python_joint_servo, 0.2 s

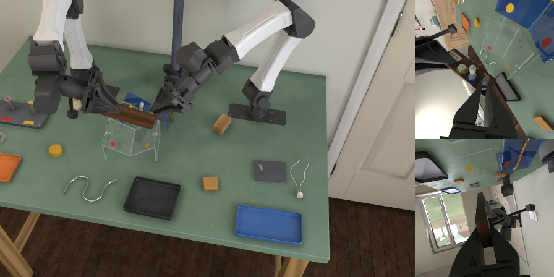R joints 12 3 102 72 18 -85, 312 -94 195, -18 93 -31, -98 -18 4, 16. L joints 52 -24 136 10 97 72, 268 1 166, 61 -59 -53, -9 61 -78, 11. Camera 1070 277 1012, -65 -9 -76, -17 98 3
right.servo_j([0.213, 0.050, 1.781, 1.259, 0.317, -1.479])
right.gripper.move(0.016)
left.servo_j([0.905, -0.423, 2.378, 0.176, 1.691, 1.254])
left.gripper.move(0.011)

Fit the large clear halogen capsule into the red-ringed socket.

right.servo_j([0.212, 0.051, 1.778, 1.252, 0.317, -1.466])
right.gripper.move(0.005)
left.servo_j([0.908, -0.424, 2.379, 0.175, 1.687, 1.254])
left.gripper.move(0.001)
